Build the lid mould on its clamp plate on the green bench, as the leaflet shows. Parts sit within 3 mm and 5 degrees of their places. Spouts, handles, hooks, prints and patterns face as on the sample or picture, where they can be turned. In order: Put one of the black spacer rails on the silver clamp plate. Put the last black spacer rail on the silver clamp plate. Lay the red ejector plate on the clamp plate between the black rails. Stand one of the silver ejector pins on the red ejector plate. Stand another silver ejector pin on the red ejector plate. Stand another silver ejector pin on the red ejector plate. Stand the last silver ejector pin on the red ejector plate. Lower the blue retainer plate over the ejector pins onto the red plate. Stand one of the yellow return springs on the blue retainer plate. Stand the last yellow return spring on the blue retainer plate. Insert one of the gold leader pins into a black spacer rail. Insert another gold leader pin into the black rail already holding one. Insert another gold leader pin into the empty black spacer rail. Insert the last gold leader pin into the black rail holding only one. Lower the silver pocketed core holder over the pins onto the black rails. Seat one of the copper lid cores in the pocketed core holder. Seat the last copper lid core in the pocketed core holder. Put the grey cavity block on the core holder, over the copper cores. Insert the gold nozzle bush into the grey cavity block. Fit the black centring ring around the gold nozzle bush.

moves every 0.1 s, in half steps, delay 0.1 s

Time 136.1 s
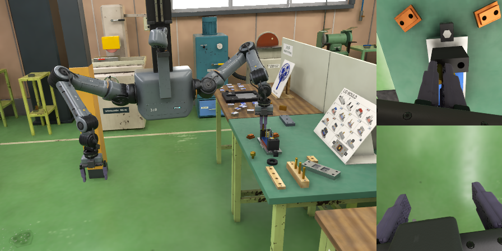C521 R380699594500600500401500485094e343577633 L601667661500600500598500481010e591570730

L495520504
hold
hold
L497508502
L500502500501500502511
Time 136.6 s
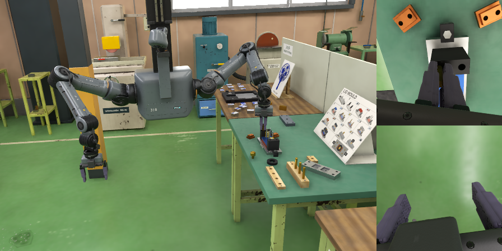C521 R379699594500600500401500485094e343577633 L601667661500600499598500480009e591570730

L500500500
hold
hold
hold
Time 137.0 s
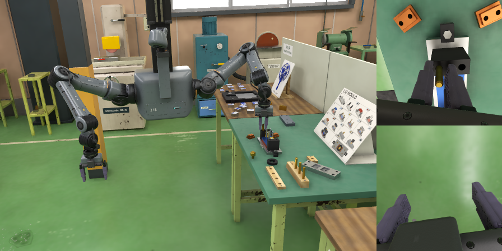C521 R379699594500600500401500485094e343577633 L601667661500600500598500481020e591570730

hold
L500498500
L500488500
L501474502
L501464502
L500458497
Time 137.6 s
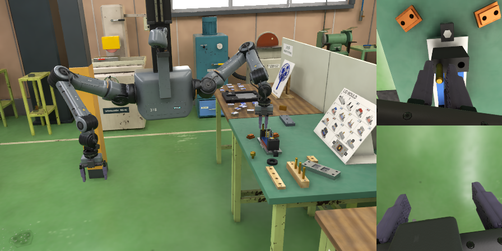C521 R379699594500600500401500485094e343577633 L601662661500600500598500481020e589568731

L503460488
L504466473
L506476449e515490455
L510486426500500500508e520484428
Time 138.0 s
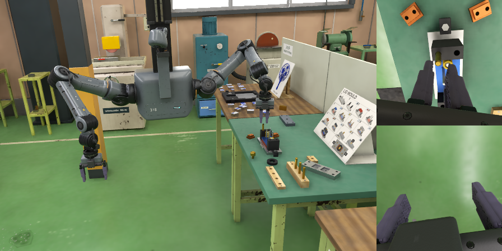C521 R379699594500600500401500485094e343577633 L602655657500600500598500481020e589566726

L515494406e523488407
L515498394e526498398
L515502391e519500393
L515508391e508498391
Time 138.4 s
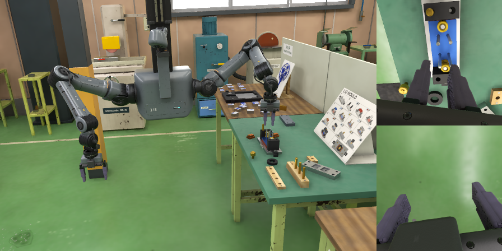C521 R379699594500600500401500485094e343577633 L605653635500600500598500481028e594564704

L517510392
L517510389
L517512389
L517512392
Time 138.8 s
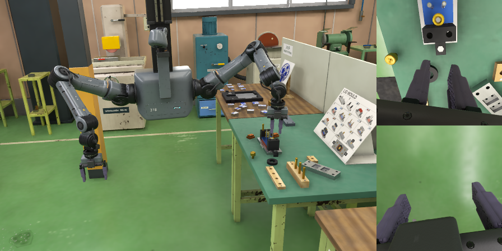C521 R379699594500600500401500485094e343577633 L609656608499600500598501481028e592564679

L514510402
L512510416
L508508440e484520441
L505504465e494518467
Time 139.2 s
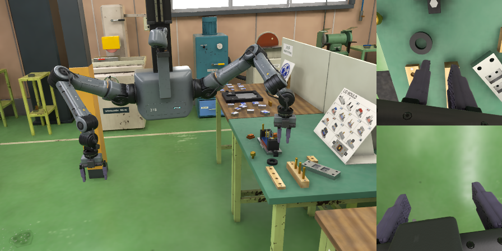C521 R379699594500600500401500485094e343577633 L611658590499600500598501481028e587567660

L503502485e499510486
hold
hold
hold
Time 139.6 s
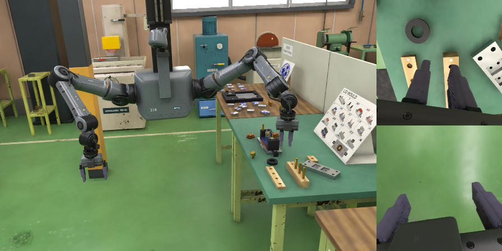C521 R379699594500600500401500485094e343577633 L611659588500600500598500481028e587569659

B501500500
B510502500
L502500499 B524505500
B537507500
B544509500
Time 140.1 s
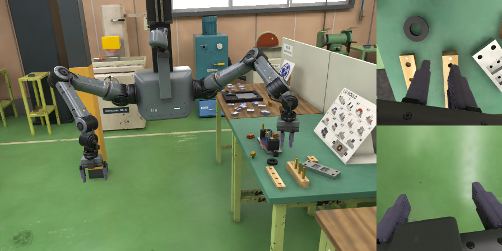C521 R381699589500600500401500485094e346577625 L613659583500600500598500481028e590569650

B541508500
B526506500
hold
hold
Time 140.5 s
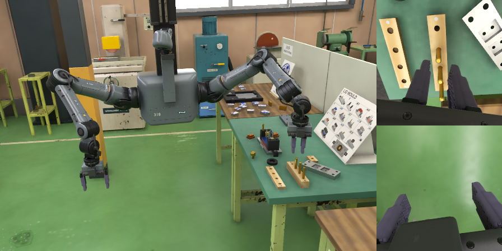C521 R387699571500600500401500485094e350577613 L620658566500600499598500481028e594569638

hold
hold
hold
hold
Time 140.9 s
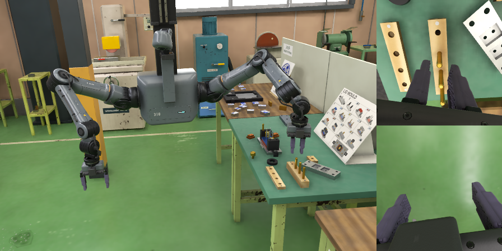C521 R386699574500600500401500485094e350577613 L619659568500600500598500481028e594569639

hold
hold
hold
hold
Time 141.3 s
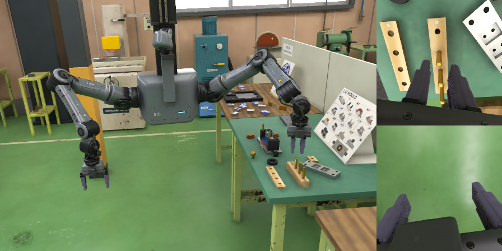C521 R386699574500600500401500485094e350577613 L619659568500600500598500481028e594569639

L500516500
L499534498
L499548498
L499550496
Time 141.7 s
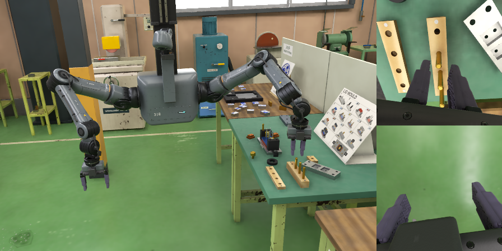C521 R386699574500600500401500485094e350577613 L619665568500600500598500481028e595572638

L500540497
L500522500
L500508500
hold
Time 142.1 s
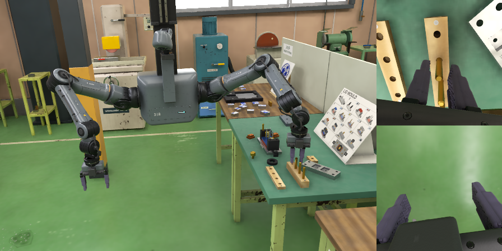C521 R386699574500600500401500485094e350577613 L619671568500600500598500481028e597574637

hold
L500500500500500500472
hold
hold
hold
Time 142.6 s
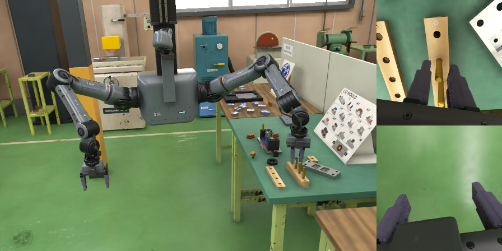C521 R386699574500600500401500485094e350577613 L619671568500600500598500481009e597575637

hold
hold
L500494500
L500484500
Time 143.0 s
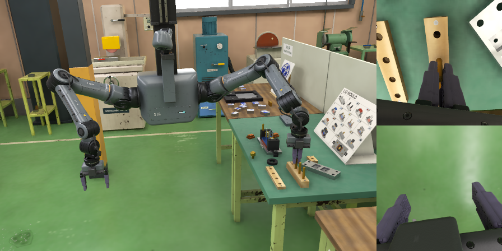C521 R386699574500600500401500485094e350577613 L619670568500600500598500481009e596574637

L500472500
L499462498
L500458503
L499458511
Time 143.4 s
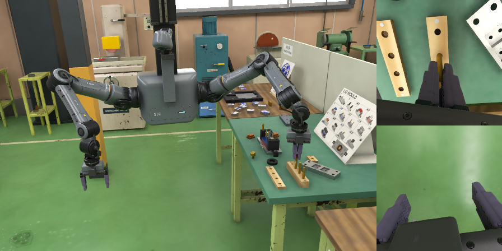C521 R386699574500600500401500485094e350577613 L619663568500600500598500481009e595571638

L499460524
L497464541
L495466561
L493466577
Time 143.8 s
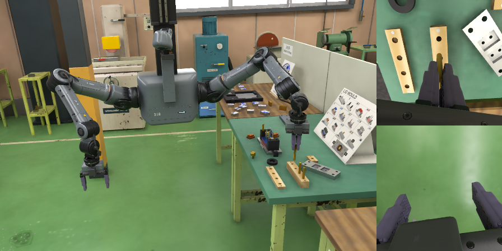C521 R386699574500600500401500485094e350577613 L618655576500600499598500481009e597566648

L493468590
L492470599e516486600
L489472606e503478603
L489472608e493478603
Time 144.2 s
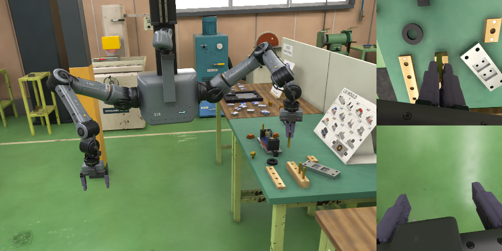C521 R386699574500600500401500485094e350577613 L615647601500600499598500481009e600562670

L489474608e478474601
L491478607e474480600
L491480607e476492601
L491484607e472498599
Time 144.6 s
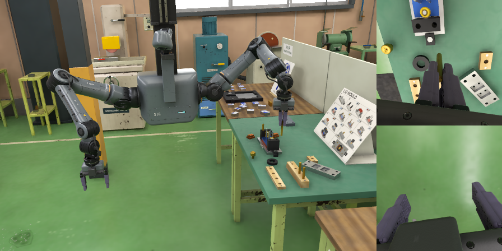C521 R386699574500600500401500485094e350577613 L613643621500600499598500480009e596559693

L491488607
L489494608
L491504604
L492512596
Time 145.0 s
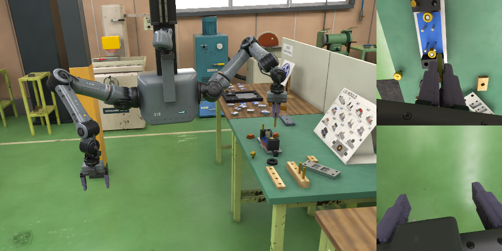C521 R386699574500600500401500485094e350577613 L611642644500600499598500480009e587561715

L492524580e468522566
L493536565e480526552
L496540547
L498538530
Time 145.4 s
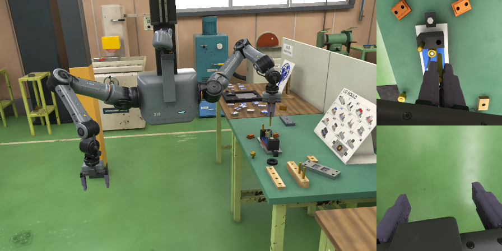C521 R386699574500600500401500485094e350577613 L610649659500600500598500481009e582565727

L500526516
L499512506
hold
hold
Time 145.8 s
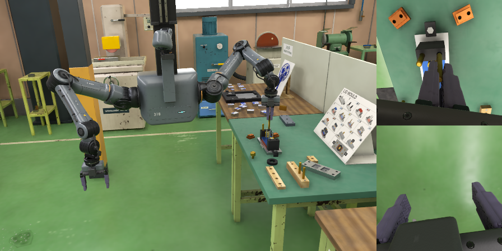C521 R386699574500600500401500485094e350577613 L609653661500600500598500481009e581567728

hold
L502504499
L502508499
L500510500
L499512498
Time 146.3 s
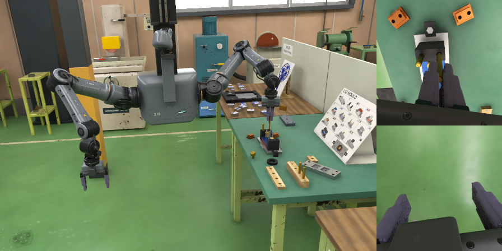C521 R386699574500600500401500485094e350577613 L610654661500600500598500481009e582567728

L497524500
L496534501
L496538501
L496540501
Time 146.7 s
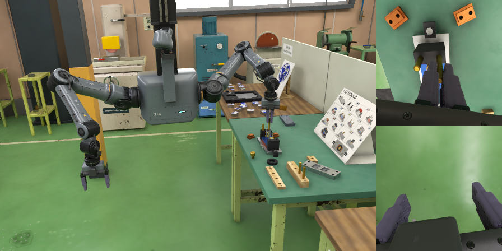C521 R387699574500600500401500485094e350577613 L610659661500600500598500481010e584569728

L496538501
L496538501
L496538501
L496538501
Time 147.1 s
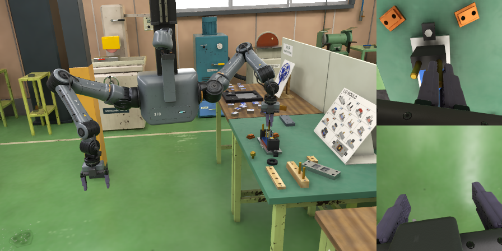C521 R387699574500600500401500485094e350577613 L610664661500600500598500481009e586571728

L496534501
L494530502
L494524502
hold
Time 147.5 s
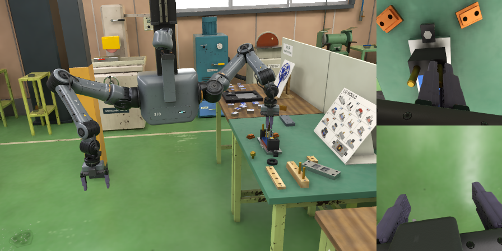C521 R387699574500600500401500485094e350577613 L610667661500600500598500481009e587572727

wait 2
L497508500
L500500500500500500511
hold
L500498500
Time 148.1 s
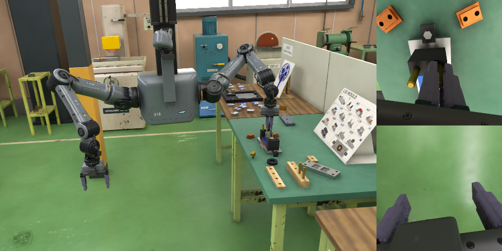C521 R386699574500600500401500485094e350577613 L609667661500600500598500481009e587572727

hold
hold
L500500500
L500500500
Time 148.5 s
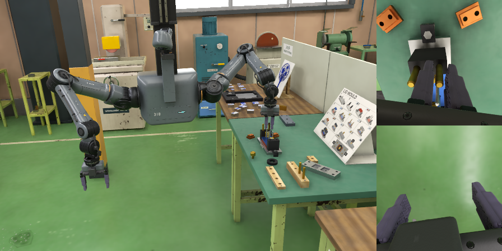C521 R386699574500600500401500485094e350577613 L609667661500600500598500481020e587572727

L500490500
L500480500
L500468500
L500460500
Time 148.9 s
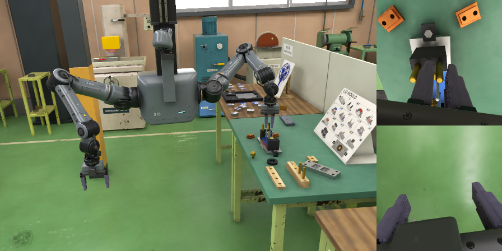C521 R386699574500600500401500485094e350577613 L609662661500600500598500481020e585570728

L500464500
L500474500
L500486500
hold
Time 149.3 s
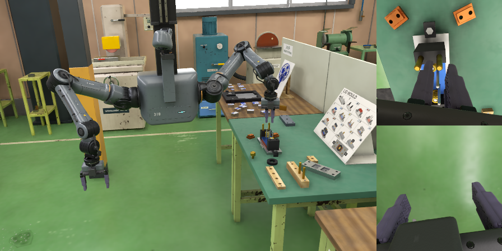C521 R386699574500600500401500485094e350577613 L609656661500600500598500481020e583568728

hold
L500502500500500500480
hold
hold
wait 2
